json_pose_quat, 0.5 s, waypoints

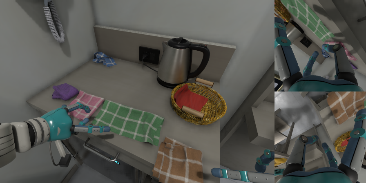R 288 -207 238, 34 4 -94, 94 9 34, 18, tips 0 -15 123, 96 0 109, 0 16 123, -96 0 109. L 376 232 202, 81 -27 -53, -52 11 -85, 18, tips 0 15 123, 96 0 108, 0 -16 123, -93 0 111. Base. Head 13 41. Camera 158 18 533, 73 16 -66, 22 -98 0
{"right": {"position": [0.288, -0.207, 0.238], "rotation": [0.114, 0.661, 0.730, 0.131], "gripper": 0.018, "thumb": [0.000, -0.015, 0.123], "index": [0.096, 0.000, 0.109], "middle": [0.000, 0.016, 0.123], "ring": [-0.096, 0.000, 0.109]}, "left": {"position": [0.376, 0.232, 0.202], "rotation": [0.272, -0.534, 0.693, -0.401], "gripper": 0.018, "thumb": [0.000, 0.015, 0.123], "index": [0.096, 0.000, 0.108], "middle": [0.000, -0.016, 0.123], "ring": [-0.093, 0.000, 0.111]}, "base": [0.000, 0.000, 0.000], "head": [0.218, 0.721]}

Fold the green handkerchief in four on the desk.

{"right": {"rotation": [0.115, 0.662, 0.729, 0.131], "thumb": [0.000, -0.016, 0.123], "index": [0.096, 0.000, 0.108]}, "left": {"position": [0.381, 0.220, 0.210], "rotation": [0.255, -0.596, 0.661, -0.379], "gripper": 0.035, "thumb": [0.000, 0.024, 0.123], "middle": [0.000, -0.025, 0.123], "ring": [-0.097, 0.000, 0.108]}, "base": [-0.001, 0.000, 0.000], "head": [0.221, 0.722]}
